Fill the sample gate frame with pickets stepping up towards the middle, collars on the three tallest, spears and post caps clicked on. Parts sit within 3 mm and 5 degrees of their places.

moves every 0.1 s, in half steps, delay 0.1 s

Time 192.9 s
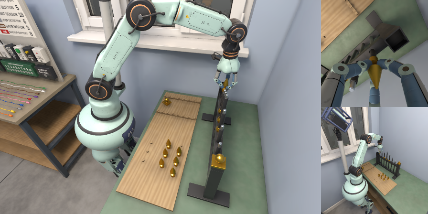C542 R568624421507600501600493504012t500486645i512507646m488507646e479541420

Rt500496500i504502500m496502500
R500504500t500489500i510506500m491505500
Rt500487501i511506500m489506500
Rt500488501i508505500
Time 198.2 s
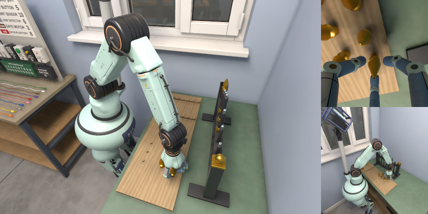C542 R502684347500600500541500409037t500474647i523513646m478513647e471546381

R500516500
hold
R498502501
hold
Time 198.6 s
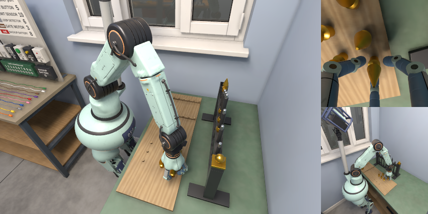C542 R502687347500600500541500409037t500474647i523513646m478513647e473548379

R500500500
Rt500505500i497498500m505497500
hold
Rt500505500i496498500m505497500
Rt500505500i496498500m505497499
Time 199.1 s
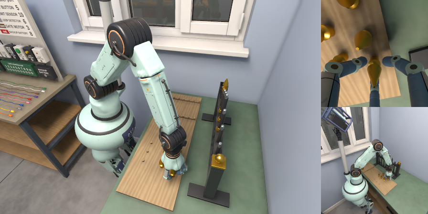C542 R502687347500600500541500409031t500477647i521512646m480512647e473548379

Rt500505500i496498500m505497500
Rt500505500i496497500m505497500
Rt500505500i496497500m504497500
Rt500505500i496497500m505497500
